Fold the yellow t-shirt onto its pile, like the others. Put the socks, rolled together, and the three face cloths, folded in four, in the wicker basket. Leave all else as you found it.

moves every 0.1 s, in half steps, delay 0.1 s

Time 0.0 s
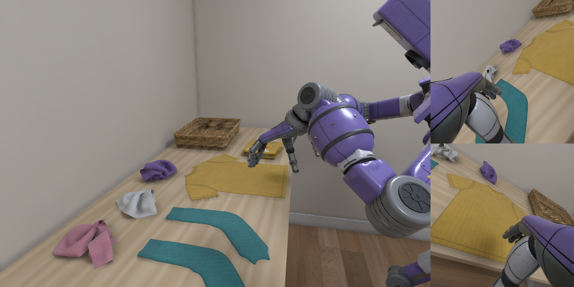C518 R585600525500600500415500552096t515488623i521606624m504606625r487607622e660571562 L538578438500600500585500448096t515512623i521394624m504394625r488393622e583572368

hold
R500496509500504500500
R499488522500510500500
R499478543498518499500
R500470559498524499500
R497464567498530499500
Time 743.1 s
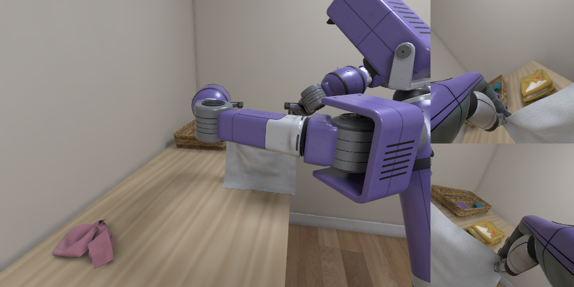C518 R570575521491594534502466594000t515537626i520549625m504549626r487547621e646520494 L512573537511593536483537409000t511454623i522453624m504448628r487453622e497542424

hold
hold
hold
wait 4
R502506505503500499500 L502504505503500499500
R503512511504502500500 L504510514505500498500
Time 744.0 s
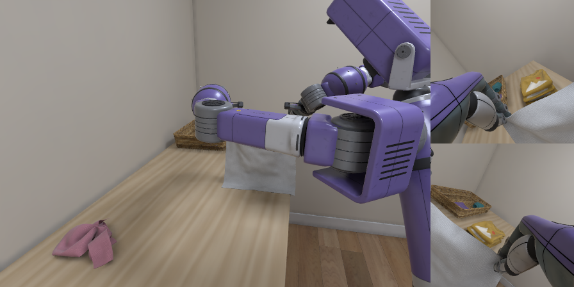C518 R570575521491594534502466594000t515537626i520549625m504549626r487547621e646520494 L512573537511593536483537409000t511454623i522453624m504448628r487453622e497542424

R507520520506502501500 L506520522508500498500e507510513
R508524527507500499500 L510526528510500499500
R510526531509500500500 L510528531513498498500
R511526529509500500500e503512504 L510528531513500498500
R511528529509502500500 L509528530513500498500
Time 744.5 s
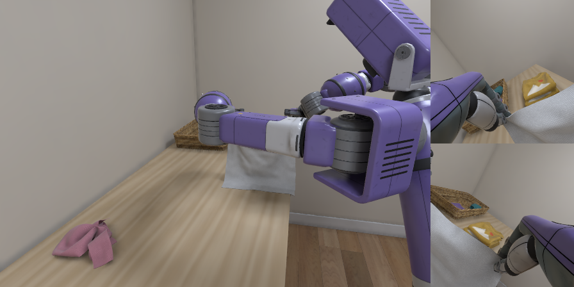C518 R572580526492592539503461592000t515537626i520549625m504549626r487547621e646523495 L514578543512590543483544412000t511454623i522453624m504448628r487453622e499546427

R510528528509502500500 L510528531513500498500
R510528528509500500500 L510528531511498497500
R511526529509500500500 L510528531511498497500
R510528531509500500500 L510528531513500498500
R509528530509502500500 L510528531513500498500
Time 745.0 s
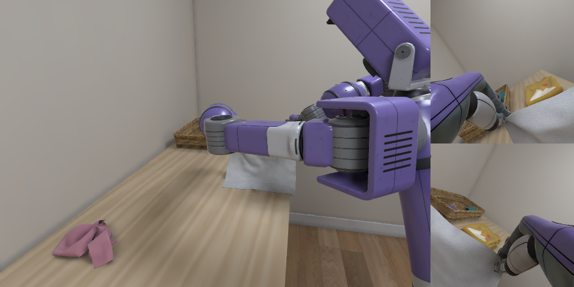C518 R574587534492588547503454589000t514537626i520549625m504549626r487547621e647528497 L517585551514584552485553417000t511454623i522453624m504448628r487453622e503554433

R510526528509502500500 L510526531513498498500
R510526528509500500500e500514504 L510528531513498498500
R511528529509500500500 L510528531513500498500
R510526528509500500500 L510528531513500498500
R510526528509500500500 L510526533513498498500
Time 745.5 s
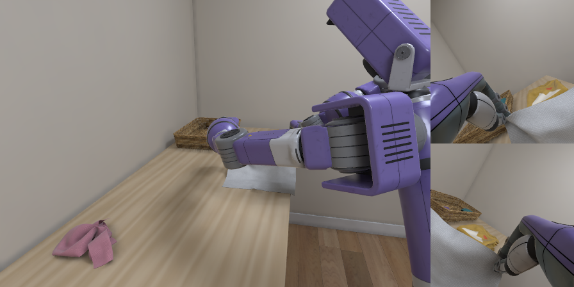C518 R577594542492584553504447585000t514537626i520549625m504549626r487547621e647533498 L519592559516578561486562423000t511454623i522453624m504448628r487453622e512566439

R510528528509502500500 L510528531510498499500
R508522523 L509522525510500499500
R506516515504500500500 L507516517507500499500
R504508509 L504510509
hold
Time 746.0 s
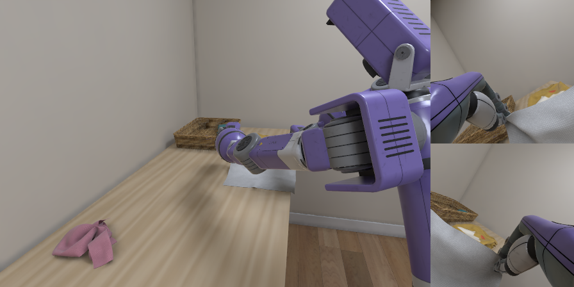C518 R579600549493581558505442581000t514537626i520549625m504549626r487547621e647538498 L522598567517572567488569429000t511454623i522453624m504448628r487453622e526572447

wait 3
L500500500
hold
R498502495 L496502495
R497504489e494494499 L493504487497500501500
R494508478 L493506476493500501500
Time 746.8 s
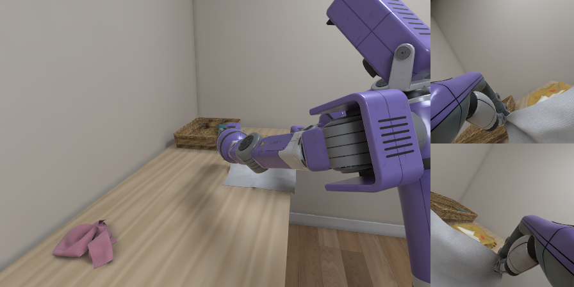C518 R579600549493581559505441581000t514537626i520549625m504549626r487547621e647539498 L522598567517572568488569429000t511454623i522453624m504448628r487453622e527572447

R491510470 L489506466490500501500
R490514465 L487514461490500501500
R488514464 L488514459492500502500
R490516465 L488516459493500501500
R490518465 L487516461496502500500
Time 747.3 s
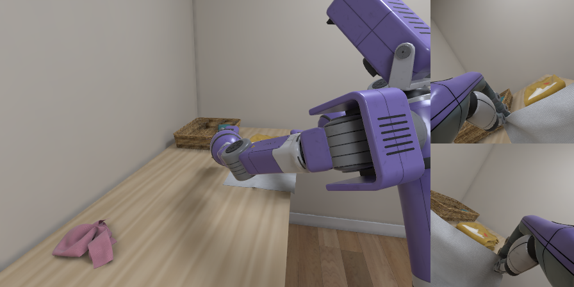C518 R577603541492580559505441581000t514537626i520549625m504549626r487547621e644540498 L519601558515577562487564424000t511454623i522453624m504448628r487453622e515574438

R490518465e479510497 L488518459496502500500e466498463
R490520465e477510496 L490518460e467498461
R491520466 L489518462
R491522466 L491522463
R490522467 L488522464
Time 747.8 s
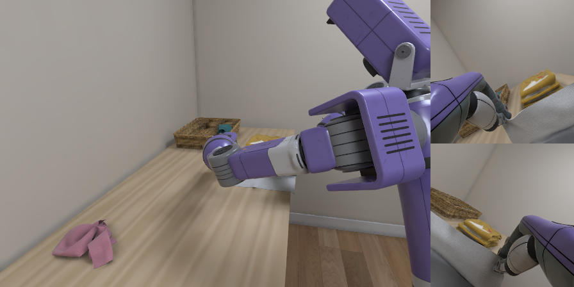C518 R575608532493581559505441581000t514537626i520549625m504549626r487547621e639544498 L516606548515579560486562422000t511454623i522453624m504448628r487453622e506574428

R489524466 L491524463
R490522467 L491526463
R490524467 L490524465
R490524467e487534495 L489526466
R491526470e496546495 L490528467
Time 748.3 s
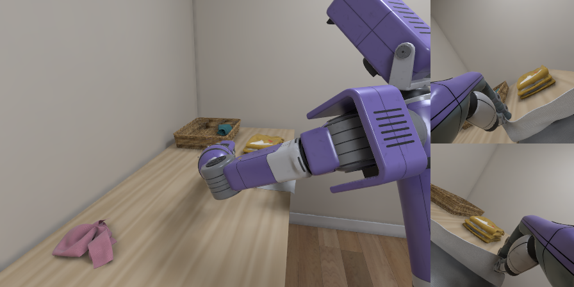C518 R572614523492581559505441581000t514537626i520549625m504549626r487547621e634550496 L513612538515579560486562422000t511454623i522453624m504448628r487453622e502578418

R491526470e499554493 L493530467503500499500
R493526471502500501500e494546490 L492530468505500498500
R492528473504500500500 L491532470505500498500
R492530473504500500500 L491536470505500498500
R493526476504500500500 L492530473507500499500
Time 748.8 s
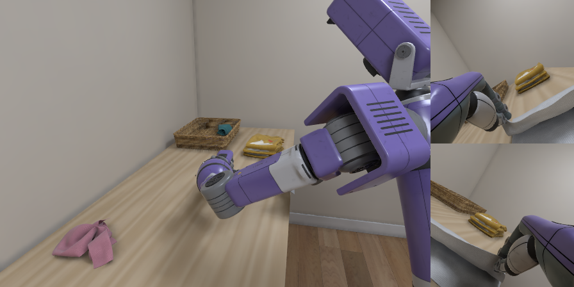C518 R570621516493580560505440580000t514537626i520548625m504549626r487547621e632561494 L511619530516577562486564424000t511454623i522453624m504448628r487453622e503587410

R496518482 L495524479505500498500
R499512490e498520495 L497514489505500498500
hold
hold
L500498500
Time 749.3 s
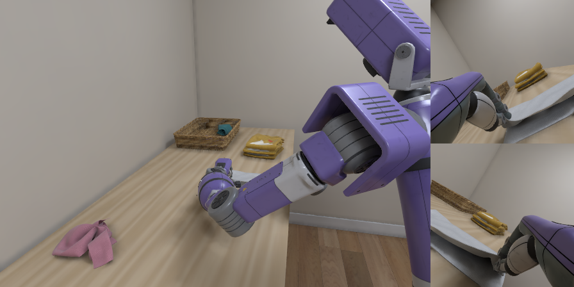C518 R569625512493579561505439579000t514537626i520548625m504549626r487547621e629566492 L510625526516574565487567427000t511454623i522453624m504448628r487453622e507595405

hold
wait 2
R498508495500496500500 L499508497
R499514490500494500500e506516497 L498514495
R498512492500494500500e506516497 L500512496
hold
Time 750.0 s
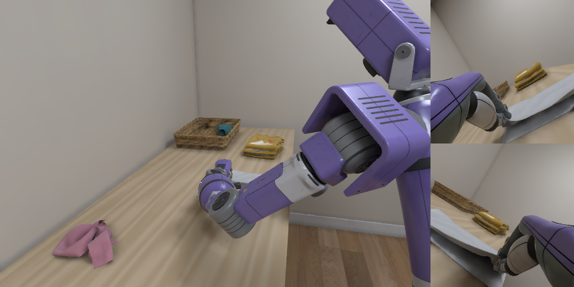C518 R569626511491579561503439579000t514537626i520548625m504549626r487547621e630568492 L509626525516574565487567427000t511454623i522453624m504448628r487453622e508596405

hold
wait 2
Rt503524490i500489495m501495496r500501500 Lt506486494i498510496m500509495r500498500
Rt502512495i501501500m500503498r500507501 Lt505497498i499500499m500501496r500492500
Rt501498498i501511501m500512500r499514501 Lt504510501i500490501m500491499r500490500
Rt500492499i500511499m500513500r500511500 Lt504514502i499487501m501489499r500488500
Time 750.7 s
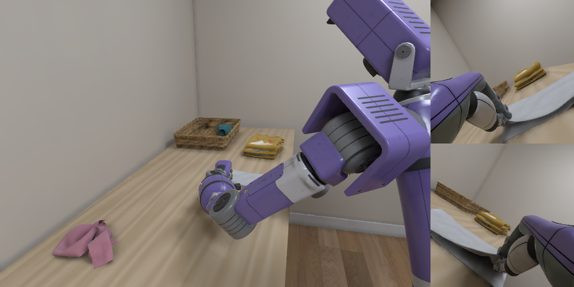C518 R568627510490579561502439579000t515538625i521550626m504550625r487549622e630568492 L510626525516574565487567427000t511455623i523454624m503448627r487451622e508596405

Rt500489500i500512499m500512501r501508499 Lt505515502i499482501m501491499r500491500
Rt500493501i500507500m500505500r501505500 Li499488499m500496499r500494500
L500502500t501503501i499495500r500497500
Rr500502500 Lt500499500i500501500m500501500
Rt500501500i500499500
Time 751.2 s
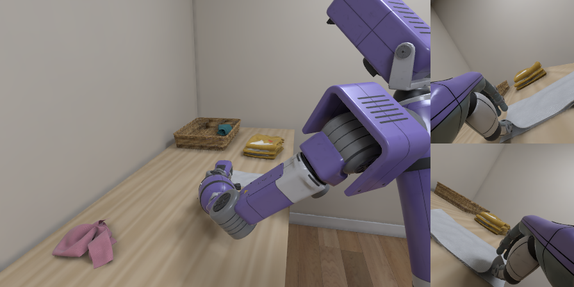C518 R568627510490579561502439579019t515530624i521564625m504564625r488563622e630568492 L509626525516574565487567427019t515470624i521436625m504437625r487438622e508596405

hold
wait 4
R499500493500498500500 L497498494
R497500485500496500500e505512498 L495498488
R493500476498492499500e511520497 L493498480
R493498471498490499500e515524497 L491498475
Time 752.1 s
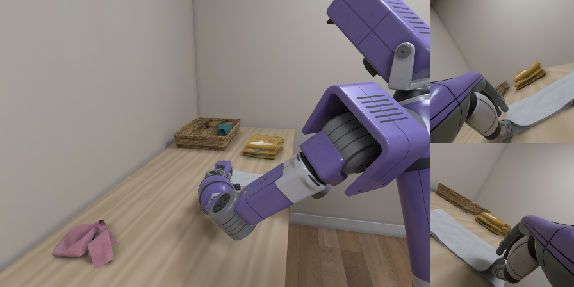C518 R568627509490579561501439579018t515530624i521563625m504564625r487564621e631569492 L509626524516574565487567427016t515469624i521438625m504438625r487437622e508596404

R495494468497486501500e520520497 L492496468
R499494468500484500500 L496496466
R503488470500482500500 L499488468
R508486473499482497500 L502484471498498499500
R510482478499482497500 L505480473
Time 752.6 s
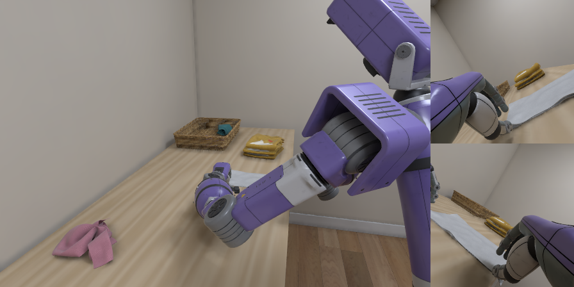C518 R567625501482579558491440579018t515530624i521563625m504564625r487564621e635572492 L508625516516574565487567427016t515469624i521438625m504438625r487437622e505595396

R511482481501484498500 L509480475500498500500
R510484485500488500500 L508482481
R508488490500490500500 L507486488
R505492496 L504492493500500500500
hold
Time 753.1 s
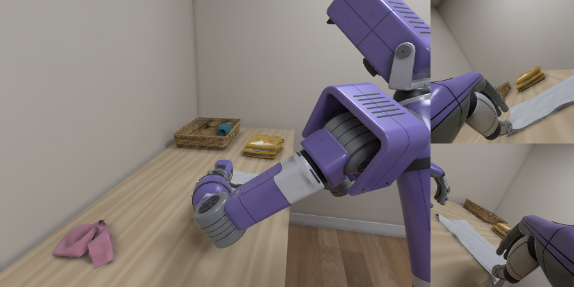C518 R569621496476580555480440577018t515530624i521563625m504564625r487564621e639568494 L509620510515574565488567427016t515469624i521438625m504438625r487437622e499589389

hold
hold
R504496500501496498500t500494500i500506500m500505500r500506500 L515492493500498500500t500506500i500494500m500494500r500494500
R512492500503492499500t500489500i500511500m500511500r500511500 L534486484500496500500t500512500i500488500m500488500r500489500
R519488499504488500500t500484500i500516500m500516500r500512500 L556478473502494501500t500516500i500484500m500484500r500489500e455422494
